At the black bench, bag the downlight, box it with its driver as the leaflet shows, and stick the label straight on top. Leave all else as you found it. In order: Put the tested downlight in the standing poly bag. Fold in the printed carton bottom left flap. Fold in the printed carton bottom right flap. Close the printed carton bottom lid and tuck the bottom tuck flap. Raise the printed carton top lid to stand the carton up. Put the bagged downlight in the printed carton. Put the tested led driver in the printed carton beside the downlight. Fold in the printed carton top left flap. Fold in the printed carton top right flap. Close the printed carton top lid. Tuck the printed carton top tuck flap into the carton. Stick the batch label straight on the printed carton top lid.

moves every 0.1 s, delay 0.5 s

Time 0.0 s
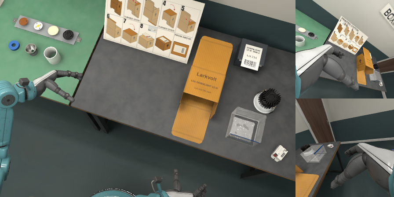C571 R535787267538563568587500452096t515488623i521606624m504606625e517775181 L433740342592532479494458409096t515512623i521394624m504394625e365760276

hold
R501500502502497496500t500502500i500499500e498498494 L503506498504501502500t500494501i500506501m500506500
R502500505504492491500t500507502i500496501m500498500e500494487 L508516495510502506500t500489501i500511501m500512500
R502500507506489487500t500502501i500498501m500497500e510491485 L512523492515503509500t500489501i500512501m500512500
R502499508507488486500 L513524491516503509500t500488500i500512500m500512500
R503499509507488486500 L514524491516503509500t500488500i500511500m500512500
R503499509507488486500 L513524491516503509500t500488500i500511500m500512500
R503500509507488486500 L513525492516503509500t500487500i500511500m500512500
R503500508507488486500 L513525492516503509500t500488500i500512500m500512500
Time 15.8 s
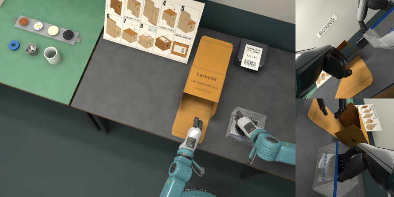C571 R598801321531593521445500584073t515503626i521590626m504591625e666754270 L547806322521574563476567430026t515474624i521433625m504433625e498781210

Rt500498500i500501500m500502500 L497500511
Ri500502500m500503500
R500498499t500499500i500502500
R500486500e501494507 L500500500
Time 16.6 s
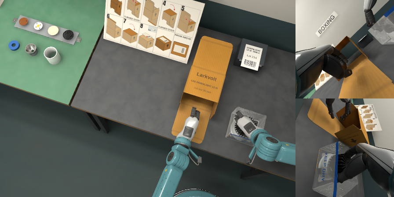C571 R598801321531593521445500584079t515500626i522594626m504594626e666754270 L545806333521574563476567430026t515474624i521433625m504433625e497780221

R480484517500512513500
R478486519499513514500t500498500
R478487518500512514500t500499500
R478488518500512514500t500499500
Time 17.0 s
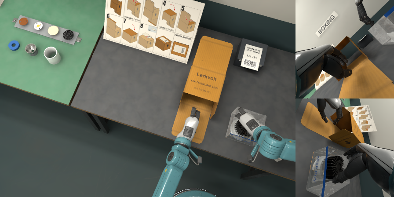C571 R596790322528594519449497586085t515498626i522597626m504598626e665751274 L545806333521574563476567430026t515474624i521433625m504433625e497780221

R478488518500513515500
R478489518500513515500
R478491518501513514500
R477493518501512514500
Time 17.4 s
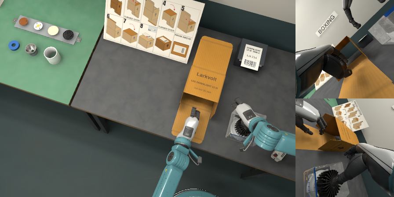C571 R586784330512598515466490594088t515495625i522598625m504598626e657754278 L545806333521574563476567430026t515474624i521433625m504433625e497780221

R477494519500512514500
R477495519500513514500e476505504
R476496519500513515500e476504503
R476497518501512515500
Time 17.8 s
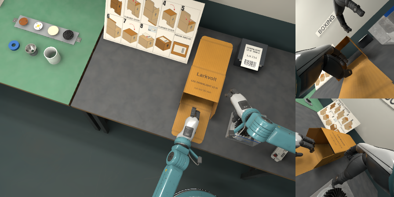C571 R576779337494599514487485598088t515495625i522598625m504598626e647758280 L545806333521574563476567430026t515474624i521433625m504433625e497780221

R477498517501512514500
R480498515500511512500
R483499513500509510500
R488499509500506507500
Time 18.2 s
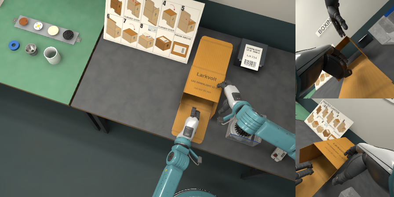C571 R565777345476596517509485598088t515495625i522598625m504598626e637760282 L545806333521574563476567430026t515474624i521433625m504433625e497780221

R492499506501505505500
R495499504501503503500
R497500502
R499500501
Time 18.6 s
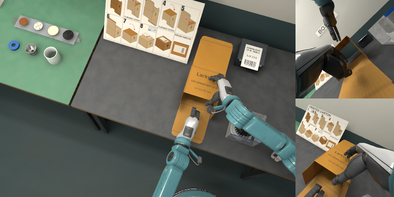C571 R556776352462590521527489596088t515495625i522598625m504598626e626762282 L545806333521574563476567430026t515474624i521433625m504433625e497780221

hold
hold
R498501500t500504500i499494500m500495500 L498509500
R497502501t500510500i499488500m500489500 L496517499
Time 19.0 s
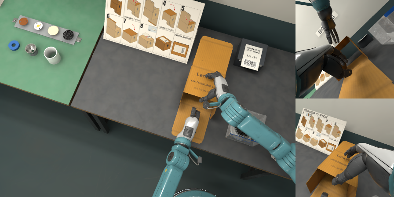C571 R553776354459588524532489594088t515495625i522598625m504598626e623762282 L545806333521574563476567430026t515474624i521433625m504433625e497780221

Rt500510500i500487500m500488500 L497518499
Rt500509499i500488500m500488500 L500513500
R500500500t500509499i500489500m500488500 L501507500
Rt500509500i500495500m500495500 L499504498
Rt500504500i500496500m500495500 L496503491t500504501
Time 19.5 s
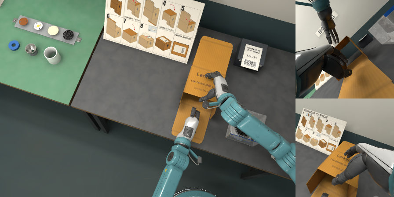C571 R553776354459588524531489594084t515497625i521595625m504596626e623762282 L544808333521574563476567430026t515474624i521433625m504433625e498780220

Rt500504500 L494502483t500505501
Rt500503500 L492502478t500506501
Rt499500500 L492502477t500507501
Rt500504500i500496500m500497500 L492502477t500508501
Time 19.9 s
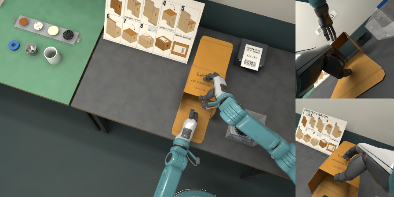C571 R553776354459588524531489594056t515509624i521580625m504581626e623762282 L544812332522574564476567430023t515470623i521433625m504433625e499780220

Rt500502500i500499500m500499500 L492501478t500509502
Rt500503500i500498500m500499500 L493494484
Rt500501500i500502500m500501500 L494487492t499509502
L492485495
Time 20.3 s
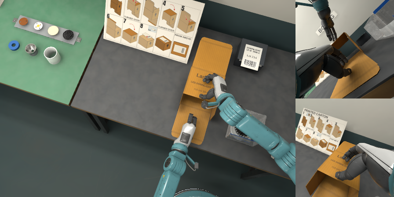C571 R553776354459588524531489594049t515514624i521578625m504578626e623762282 L542812326522574564476567430022t515470623i521433625m504433625e496781212

L488487493t500498499
L489491493t500495499
L492494495
L495496498
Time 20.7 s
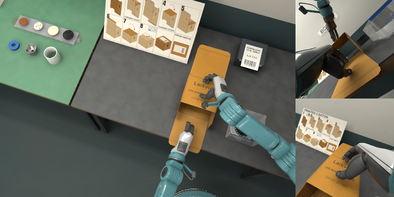C571 R553776354459588524531489594045t515516624i521576625m504577626e623762282 L539810318521574563476567430029t515476625i521433625m504433625e492781206

L497498499
hold
hold
hold
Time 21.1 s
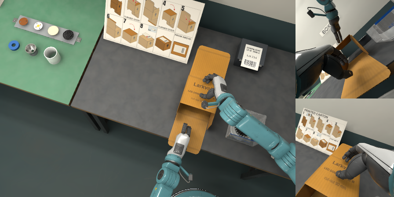C571 R552776354459588524531489594045t515517624i521577625m504577626e623762282 L534806316521574563476567430028t515476625i521433625m504433625e486780203

L508505506
L515510512
L518512514
L515512513
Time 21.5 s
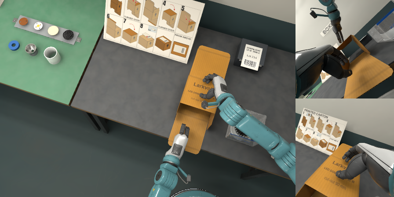C571 R553776355459588524531489594045t515517624i521577625m504577626e623762282 L533805315521574563476567430027t515474625i521433625m504433625e485780203

L509512508
L503512502
L501508499
L500504498
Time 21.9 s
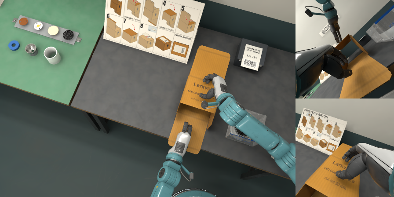C571 R553776355459588524532489594045t515517624i521577625m504577626e623762282 L538808319522574563476567430027t515474625i521433625m504433625e491781207

L498503495
L496501491t500504501
L495494491t500506501
L494486494t500507501
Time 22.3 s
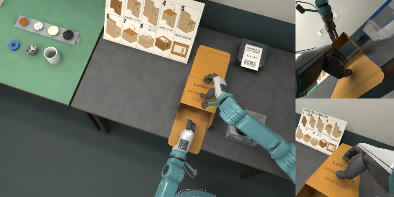C571 R552776354459588524531489594045t515517624i521577625m504577626e623762282 L541812321522574564476567430023t515471624i521433625m504433625e495781209

L492484494t500503500
L489487493t501500500
L489491493t500498500
L491494495
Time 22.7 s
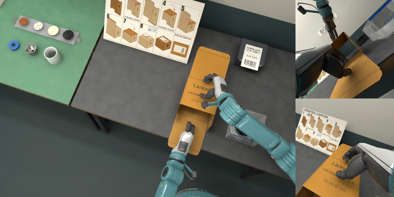C571 R553776355459588524531489594045t515517624i521577625m504577626e623762282 L539811318521574563476567430025t515472624i521433625m504433625e494781206

L495496498
L498498499
hold
L499500500
